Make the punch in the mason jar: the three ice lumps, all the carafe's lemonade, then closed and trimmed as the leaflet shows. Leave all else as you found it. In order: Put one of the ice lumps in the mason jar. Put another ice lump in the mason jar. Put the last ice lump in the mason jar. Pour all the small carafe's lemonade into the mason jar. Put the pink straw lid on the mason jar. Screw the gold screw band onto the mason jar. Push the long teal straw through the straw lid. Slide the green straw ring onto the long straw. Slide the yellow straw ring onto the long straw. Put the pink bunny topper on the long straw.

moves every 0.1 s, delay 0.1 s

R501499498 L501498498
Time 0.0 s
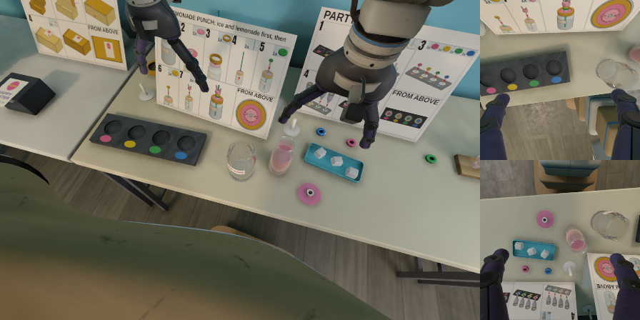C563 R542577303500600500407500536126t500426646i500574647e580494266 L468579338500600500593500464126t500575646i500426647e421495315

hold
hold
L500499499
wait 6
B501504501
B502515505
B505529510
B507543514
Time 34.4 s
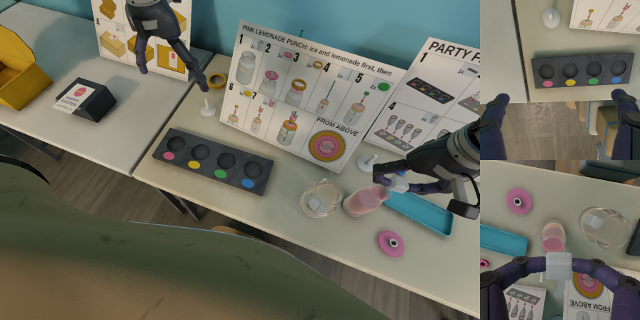C563 R577599285497600504403496525022t500479629i500518630e620510254 L468579339500600500593500464126t500575646i500426647e420495315

R454523505498492499500
R465526504499494499500
R477525502
R489520500500498500500
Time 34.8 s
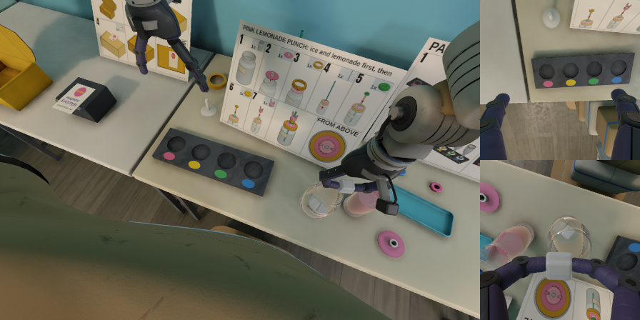C563 R558608287500600500401500513022t500479629i500518630e603515268 L468579339500600500593500464126t500575646i500426647e421495315

R497512499
R500505499
hold
hold
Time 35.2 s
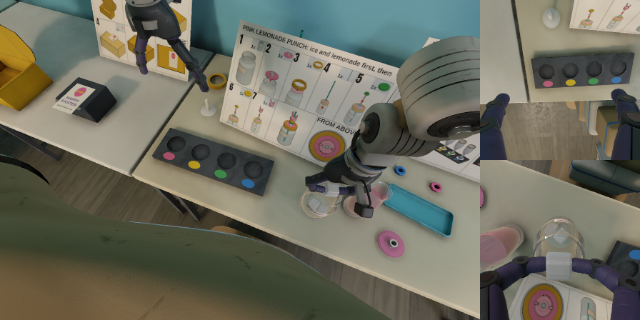C563 R555614287500600500401500511022t500479629i500518630e599520272 L468579338500600500593500464126t500575646i500426647e421495315

hold
hold
R501499498
R502500498
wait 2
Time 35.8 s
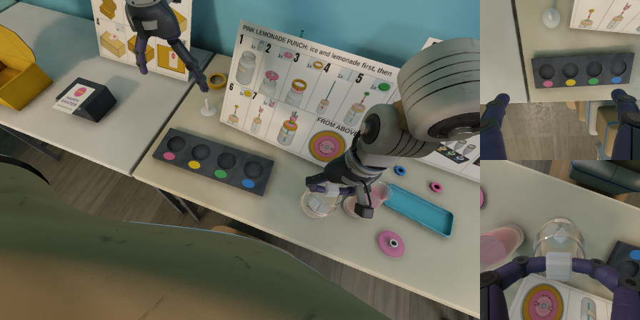C563 R555615287500600500401500511022t500479629i500518630e599520271 L468579339500600500593500464126t500575646i500426647e421495315

hold
R501498498t500507497i500488495
Rt500501500i500499500
R501498499t500498500i500502500
R500498499t500496500i500504500
R500497499t500493500i500508500
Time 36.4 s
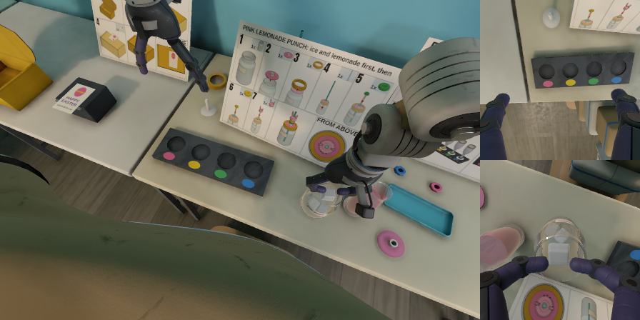C563 R555615287500600500401500511024t500478629i500519630e600520271 L468579339500600500593500464126t500575646i500426647e421495315

R501495498
R501491498i500505500
R501489498
R501489499
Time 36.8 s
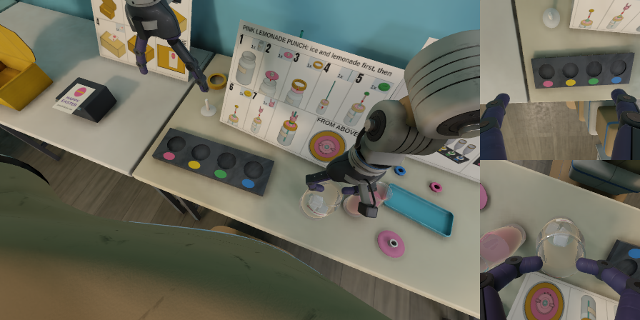C563 R555612287500600500401500511038t500472629i500526631e600518271 L468579339500600500593500464126t500575646i500426647e421495315

R500491499
R500494499
hold
hold
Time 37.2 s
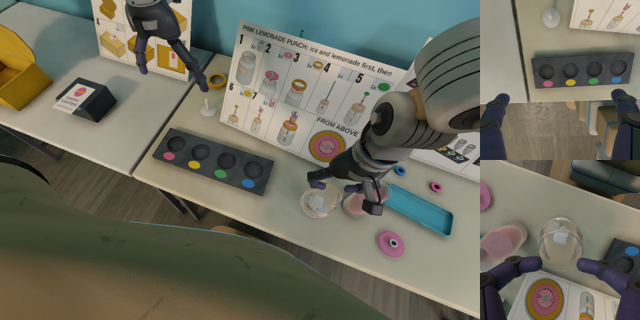C563 R555609287500600500401500511039t500472630i500527631e600516270 L468579339500600500593500464126t500575646i500426647e421495315

hold
Rt500499503i500502502
Rt500490511i500512510
Rt500472517i500529516
Rt500465514i500535514
Rt500470506i500530507
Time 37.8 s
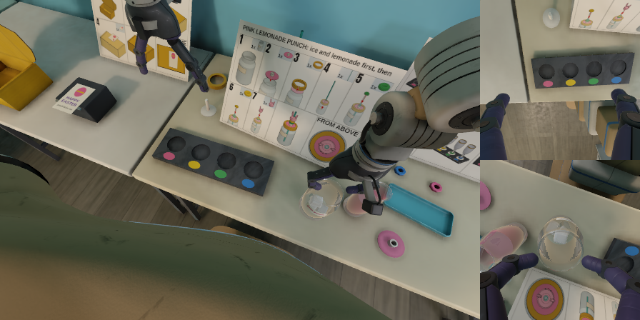C563 R555609287500600500401500511063t500460641i500540641e600516270 L468579339500600500593500464126t500575646i500426647e421495315

Rt500481499i500521500
Rt500489498
hold
hold
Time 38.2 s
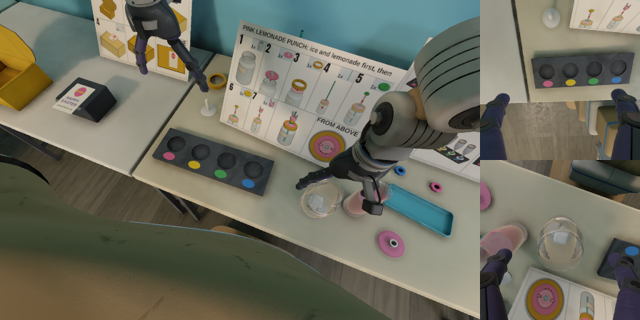C563 R555609287500600500401500511126t500428646i500572647e600516270 L468579339500600500593500464126t500575646i500426647e421495315

hold
R503495498499503502500t500512500i500488500
R506489498498507505500t500513500
R510480498497512509500t500512500i500489500
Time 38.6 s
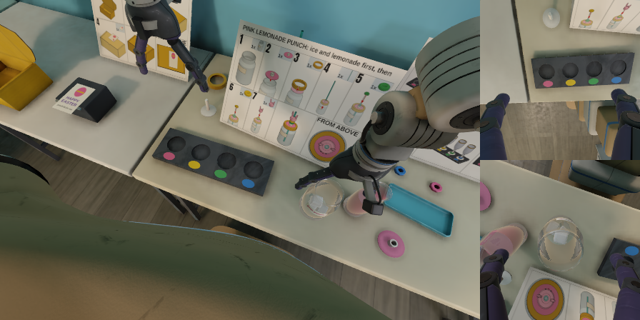C563 R556609287499600500401499512126t500428646i500571647e601516270 L468579339500600500593500464126t500575646i500426647e421495315

R515473497496517513500t500508500i500489500e539494473
R519471496495522517500t500506500i500489500e546497464
R521472495493525520500t500505500i500496500
R522477495492526521500t500505500i500496500
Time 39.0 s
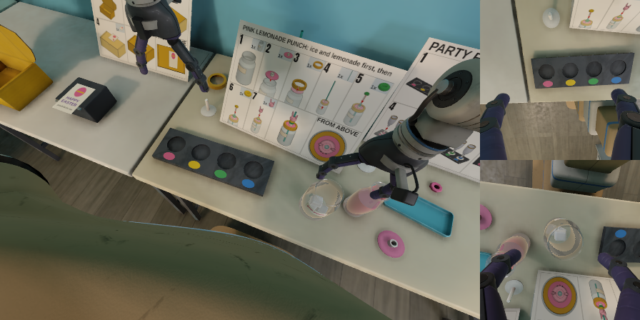C563 R561599286481598497408484536096t500442646i500555647e616514259 L468579338500600500593500464126t500575646i500426647e421495315

R522483495492526520500t500498500i500496500
R523490495492526519500t500505501i500483500
R523495494492526520500t500502500i500498500
R523502494492526520500t500502500i500499500
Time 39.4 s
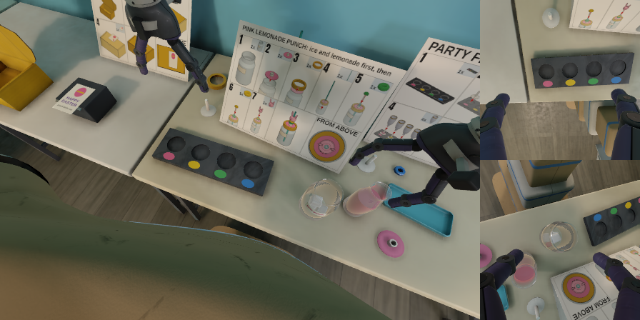C563 R569592285452588499436466569087t500445647i500548647e633521240 L468579339500600500593500464126t500575646i500426647e420495315

R522507494492526520500t500501499i500507499
R522512493492526520500
R523517492491526520500i500503500
R523522491491525519500
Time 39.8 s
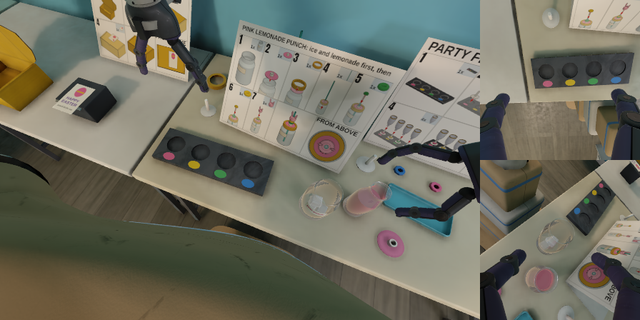C563 R577593283432573510473463589084t500448646i500549647e642533220 L468579339500600500593500464126t500575646i500426647e420495315

R523527491491526519500
R522533491492526519500
R523539490491526519500
R522543489491524517500
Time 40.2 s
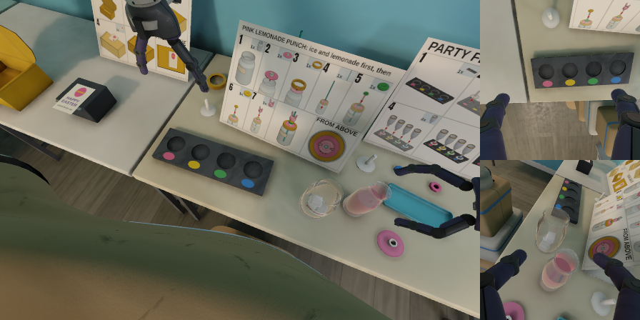C563 R588605280421552532523476594086t500449646i500551647e643542205 L468579339500600500593500464126t500575646i500426647e420495315

R518543490492522515500
R512537494494517512500
R505527498496512508500e497517505
R498514501498507504500e498511505
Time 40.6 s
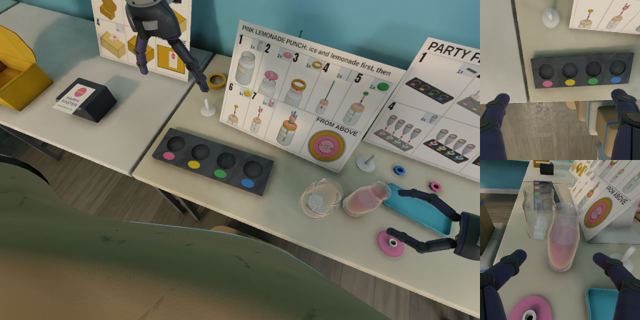C563 R596621277423540550552495585086t500449646i500551647e641551200 L468579339500600500593500464126t500575646i500426647e420495315

R495505502e499505505
R495501502
hold
hold
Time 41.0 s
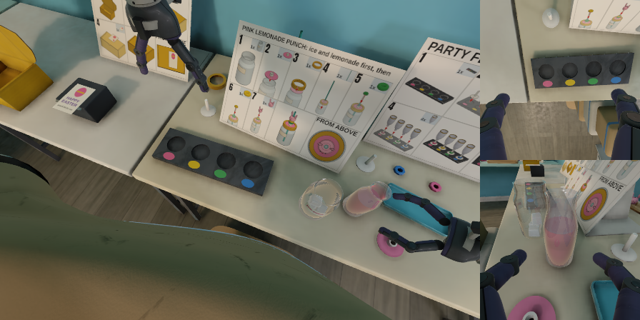C563 R596627278425537555559500581086t500449646i500551647e641553202 L468579339500600500593500464126t500575646i500426647e420495315

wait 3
R498498500
R497498500
hold
hold
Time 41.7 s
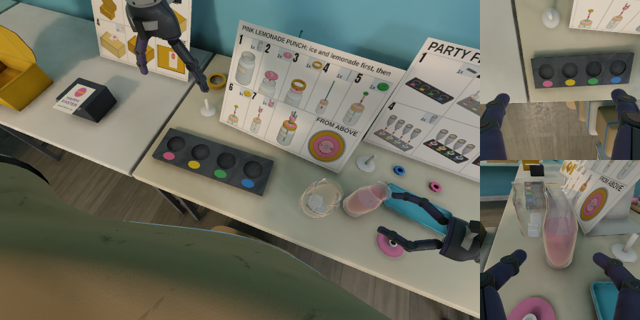C563 R596627278425537555559500580086t500449646i500551647e641553202 L468579339500600500593500464126t500575646i500426647e420495315

hold
R497499501
R494501503
R488503507
R484505511
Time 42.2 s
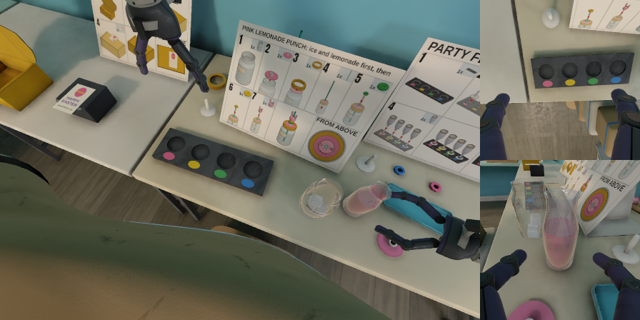C563 R594628279425537555559500581086t500449646i500551647e640554203 L468579339500600500593500464126t500575646i500426647e420495315

R482505512
R481506512
R484505510
R487503508
